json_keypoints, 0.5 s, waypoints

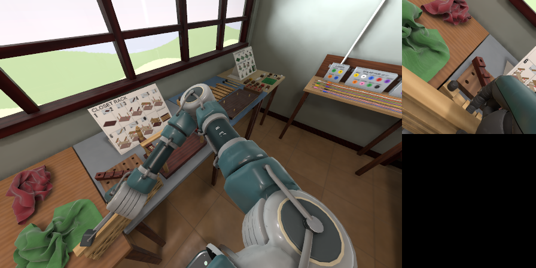R 442 36 122, 6 2 -100, 96 26 6, 12, tips 15 30 124, 15 70 125, 7 45 63, -10 43 56, -22 41 51. Base. Camera 114 -58 670, 53 -48 -70, -67 -74 0
{"arm": {"points": [434.8, 33.1, 241.4, 426.2, 31.5, 120.6, 457.5, 39.8, 122.6], "thumb": [15.4, 30.0, 124.1], "index": [14.8, 69.9, 124.9], "middle": [6.6, 45.0, 62.7], "ring": [-9.8, 43.0, 55.7], "little": [-22.0, 41.4, 51.1]}, "base": [0.0, 0.0, 0.000]}

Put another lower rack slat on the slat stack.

{"arm": {"points": [436.7, 33.4, 234.2, 432.8, 32.3, 113.9, 452.0, 37.6, 114.9], "thumb": [15.4, 42.0, 120.1], "index": [16.5, 57.2, 122.1], "middle": [6.6, 44.2, 63.3], "ring": [-9.9, 43.2, 55.6], "little": [-21.4, 41.0, 52.0]}, "base": [0.0, 0.1, 0.000]}
